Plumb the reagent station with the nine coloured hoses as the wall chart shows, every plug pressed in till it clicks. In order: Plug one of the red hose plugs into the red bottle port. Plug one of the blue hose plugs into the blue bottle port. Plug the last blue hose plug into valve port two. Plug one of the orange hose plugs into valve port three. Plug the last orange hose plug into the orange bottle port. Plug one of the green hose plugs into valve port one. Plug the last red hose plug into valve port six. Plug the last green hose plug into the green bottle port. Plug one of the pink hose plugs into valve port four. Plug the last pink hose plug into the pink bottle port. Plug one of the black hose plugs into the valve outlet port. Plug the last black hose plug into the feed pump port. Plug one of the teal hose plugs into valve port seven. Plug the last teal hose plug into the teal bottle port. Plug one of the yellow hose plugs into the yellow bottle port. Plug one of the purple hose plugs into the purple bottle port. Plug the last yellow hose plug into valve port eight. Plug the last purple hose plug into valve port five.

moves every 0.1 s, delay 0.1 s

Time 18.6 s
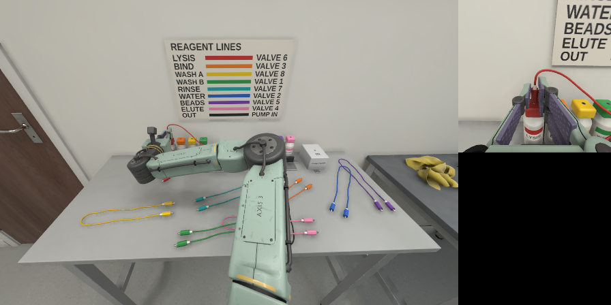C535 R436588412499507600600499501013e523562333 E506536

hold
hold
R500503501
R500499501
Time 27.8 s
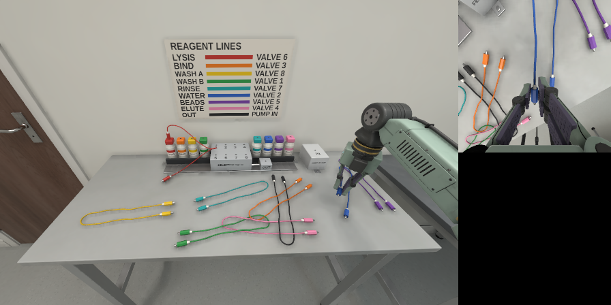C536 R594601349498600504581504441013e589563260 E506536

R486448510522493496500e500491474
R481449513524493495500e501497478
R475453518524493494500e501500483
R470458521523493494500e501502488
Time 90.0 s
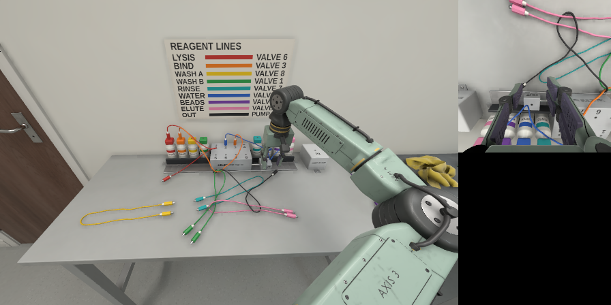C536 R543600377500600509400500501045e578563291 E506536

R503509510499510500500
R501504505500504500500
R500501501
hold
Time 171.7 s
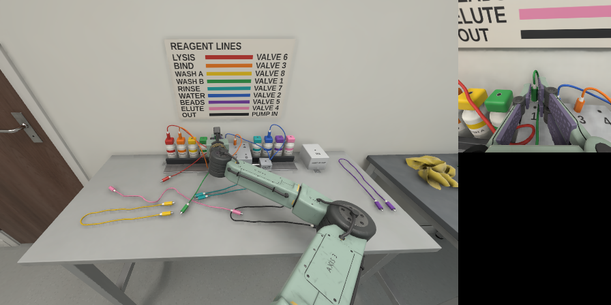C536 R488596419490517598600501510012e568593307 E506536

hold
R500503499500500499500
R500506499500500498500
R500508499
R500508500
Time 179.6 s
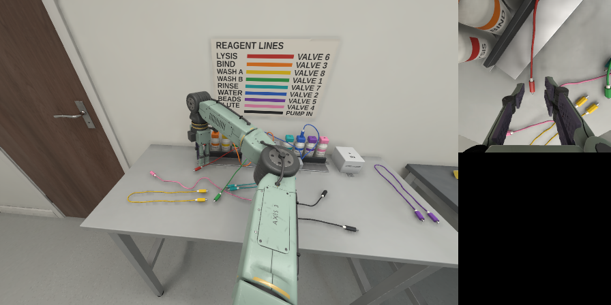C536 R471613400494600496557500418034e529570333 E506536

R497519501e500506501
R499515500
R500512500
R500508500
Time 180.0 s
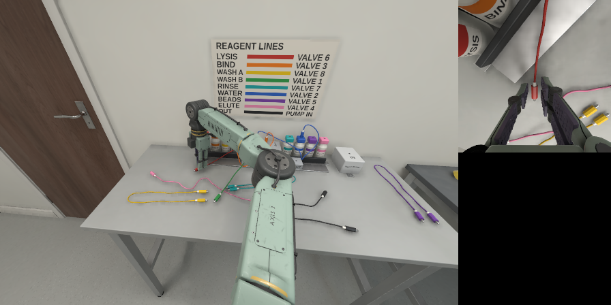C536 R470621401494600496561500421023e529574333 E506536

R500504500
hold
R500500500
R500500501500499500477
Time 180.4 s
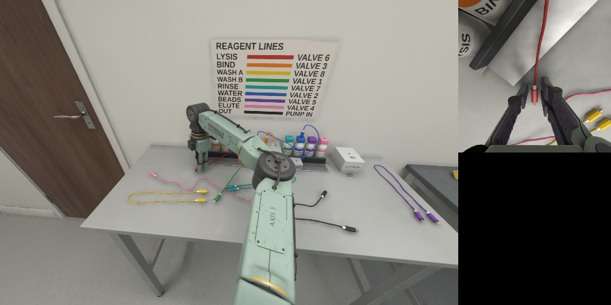C536 R470623401494600496561500421023e529575333 E506536

hold
hold
hold
hold
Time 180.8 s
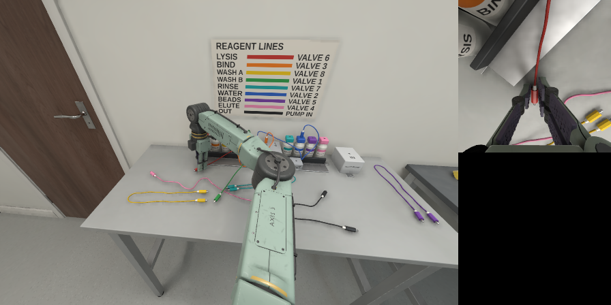C536 R470623401494600496561500421014e529575333 E506536

hold
hold
R500498499
R500494499
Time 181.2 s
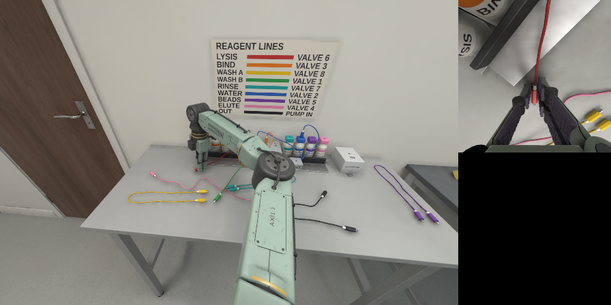C536 R470623401494600496561500421013e529575333 E506536

R500486500
R500479500
R500476500
R500476500
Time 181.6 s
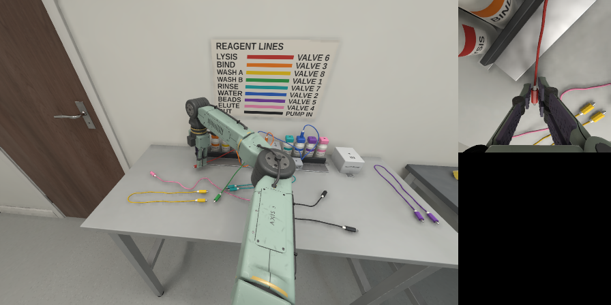C536 R470616401494600496561500421013e528573333 E506536

R500482500
R500492500
R500497500
hold
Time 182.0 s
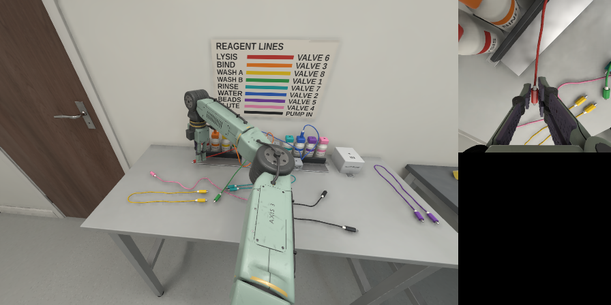C536 R470610401494600496561500421013e527569333 E506536

hold
hold
R500499500
R501495500501498499500
R502487499503491499500e503490497
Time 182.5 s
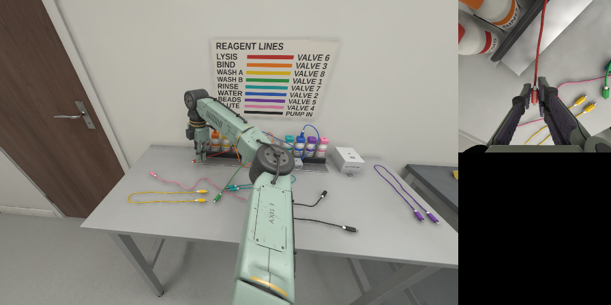C536 R470610401495600496561500421013e527569333 E506536

R503478497505483499500e506484495
R505471494507475498500
R508467492509468497500
R511467489510463495500
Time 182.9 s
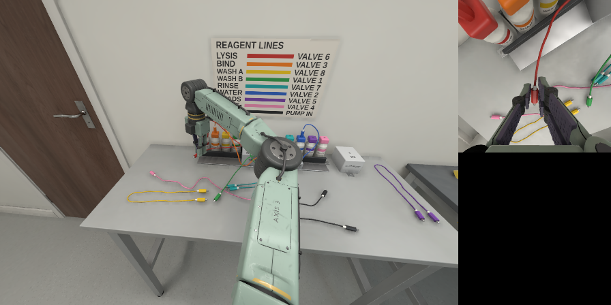C536 R472599399497600503581504442013e529563332 E506536

R515470487510462494500e524484487
R518472484510462492500e527483484
R522475481510464491500e531486481
R525479479511472490500e534489478
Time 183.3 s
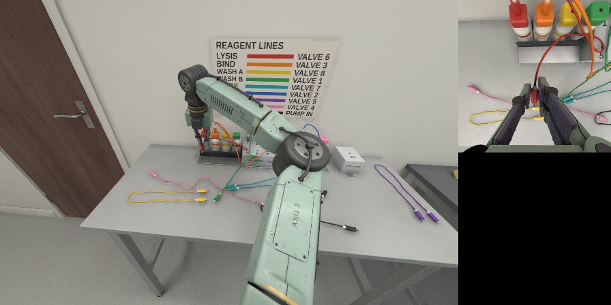C536 R478587393502598518600499493013e539557326 E506536

R529483478514481490500e539491473
R532486478518493492500e543494468
R535490479521502495500e544497464
R537494482522507497500e542501462
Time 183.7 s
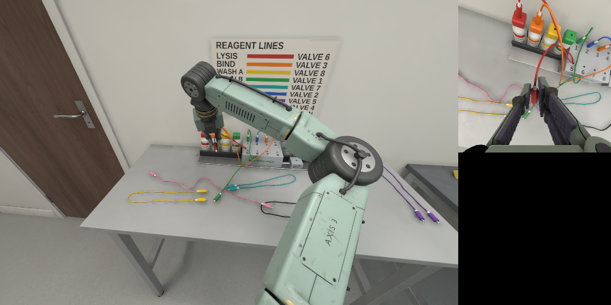C536 R490580384509591541598485512013e555553315 E506536

R537499485522508498500e539505461
R539503489523509499500
R540507494524509500500
R539511501525508500500
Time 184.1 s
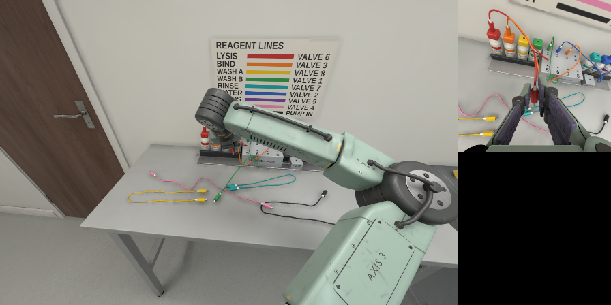C536 R506580378518572567598481495013e571555298 E506536

R537514508525507500500
R533516515525506501500
R529517521525506502500
R525517527525505502500
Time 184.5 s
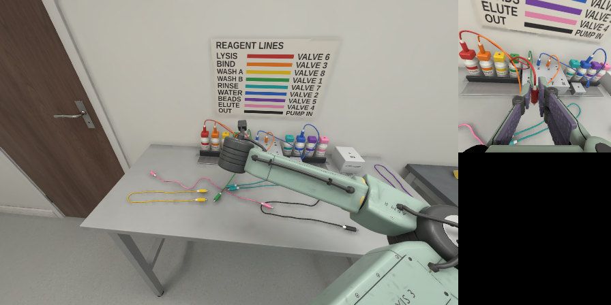C536 R521586382525545586597486479013e582567285 E506536

R521517530524504502500
R517516532521503501500
R514515533517502501500
R511512531510501501500
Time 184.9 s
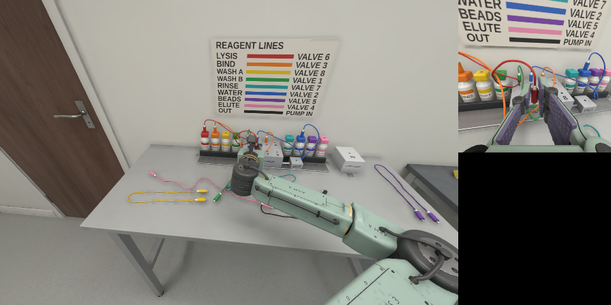C536 R529592394529516594596496471013e584584283 E506536

R510509528505501500500
R507505522
R506504518
R504502511
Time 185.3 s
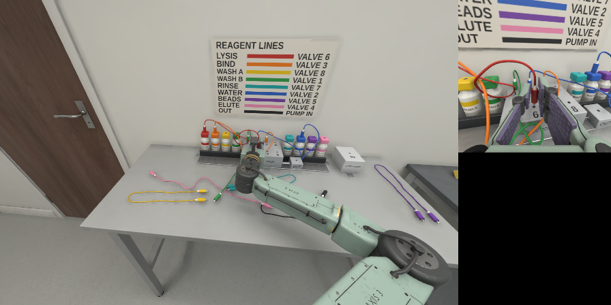C536 R533596404530510595595498470013e582590286 E506536

hold
R500500501
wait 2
R499503500500500501500
R499506500
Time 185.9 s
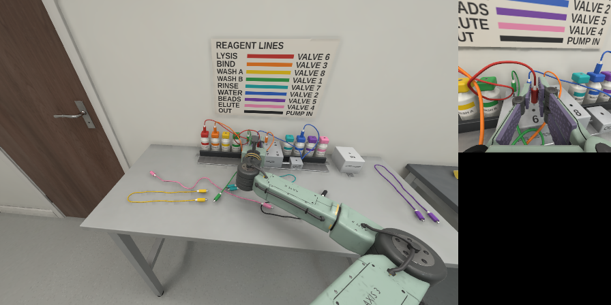C536 R533596406530510595595498470013e582590287 E506536

R499508500
R500507501
R500507500
R500509500
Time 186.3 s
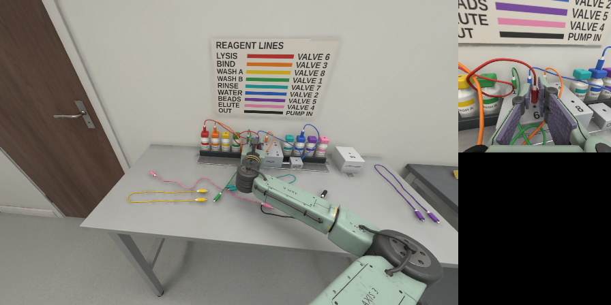C536 R533599406530510595595499470013e582592287 E506536

R500509500
R500509500
R500510500
R500511501
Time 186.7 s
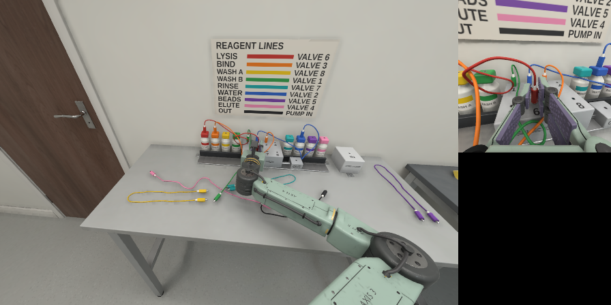C535 R533601406530509595595499470013e581594287 E506536

hold
hold
R500502501
R500498500
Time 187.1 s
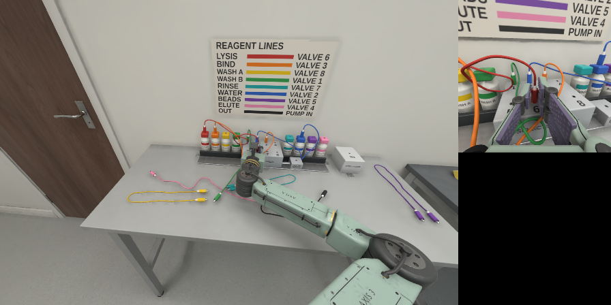C535 R533602406530509595595499470013e581595287 E506536

hold
R499497500
hold
hold
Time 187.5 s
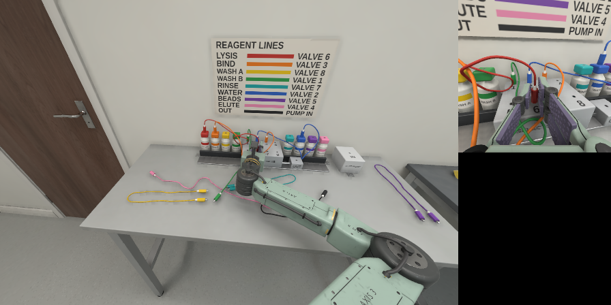C536 R533602406530510595595499470013e581594287 E506536

R500498500501499500515
R500499500501499500512
R500500499
R499501497
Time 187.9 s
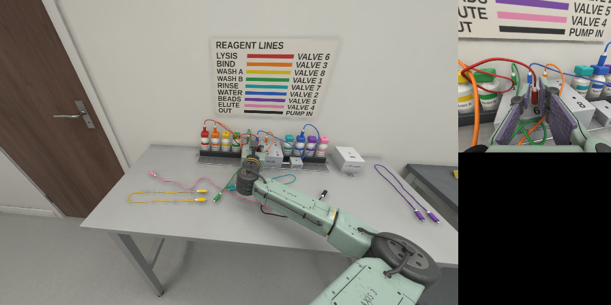C536 R533601406529510595596499471019e582594287 E506536

R498500491
R496499484
R494499478
R492498474499500500500
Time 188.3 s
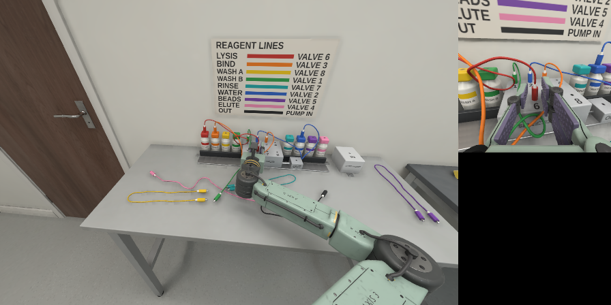C536 R532601403529510595596499471025e582594285 E506536

R491497471496500501500
R493496471492501502500
R494494472486501504500
R494493472481500506500
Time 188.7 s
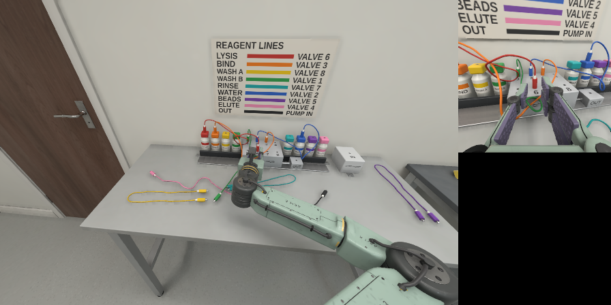C536 R529600391529515594596499471025e584592281 E506536

R494492471478500507500
R494492470476500507520
R492492471476500507500
R489492473476501508500
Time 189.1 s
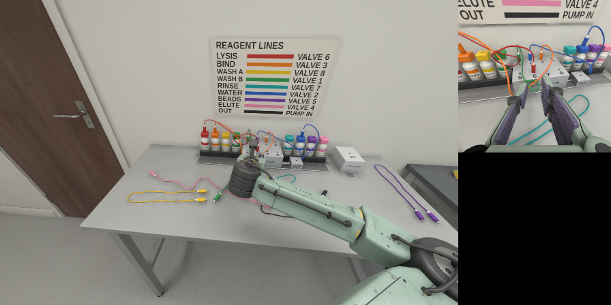C536 R526597379526544586596499471025e586582279 E506536

R482494476477502510500
R476496480477503511500e487480525
R471500484477504511500
R468503487477504511500e481478530
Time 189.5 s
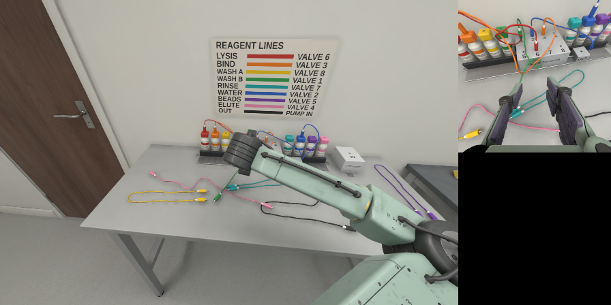C536 R519595369520572566595503468045e583573285 E506536

R467507489477505511500e480475527
R467509489477505510500e479473524
R468512490477506510500e479479523
R471515492477506510500e479493525
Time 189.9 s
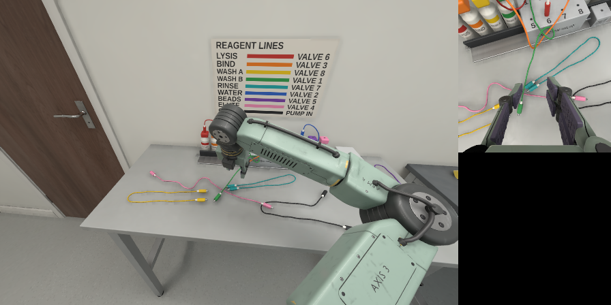C536 R506597364511592539592506460045e575564297 E506536

R475519494477506509500e481507526
R478523494478505508500e483515524
R484522496482504506500
R490519497487503504500
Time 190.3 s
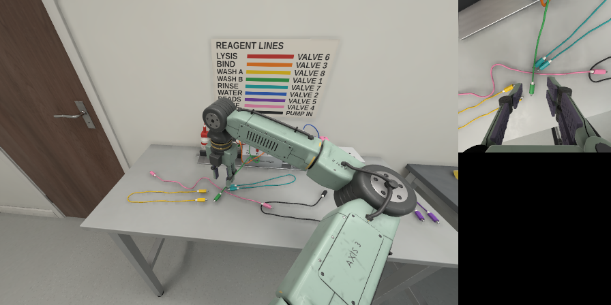C536 R495605361500600507587503451045e567564307 E506536

R496512498493502502500
R498506499497501501500
hold
hold
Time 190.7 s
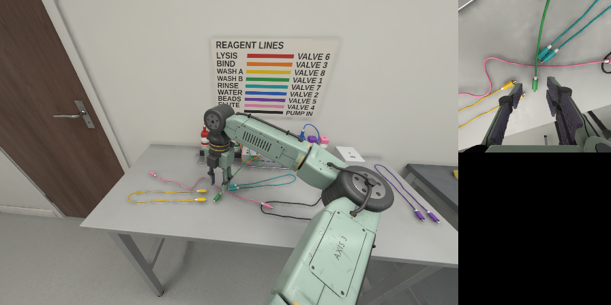C536 R492610361496600494585500448045e565569310 E506536

hold
R501501500501500500478
R501504500501501500500
R501510500500503500500
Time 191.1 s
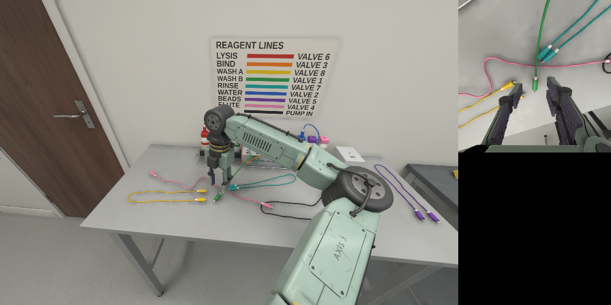C536 R493611361496600495585501448045e565569310 E506536

R501516499500504500500
R501519499500504499500e503505498
R500519500
R500515500500501500500
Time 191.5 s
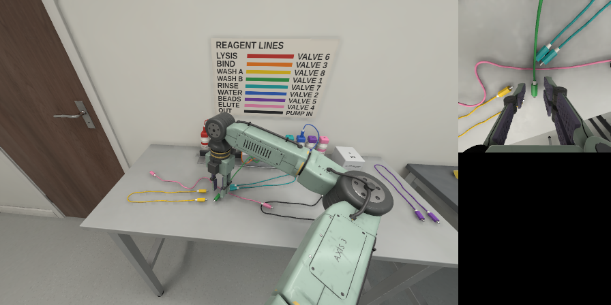C536 R493618360496600495583500444030e566571310 E506536

R500512500
R500507500
hold
hold
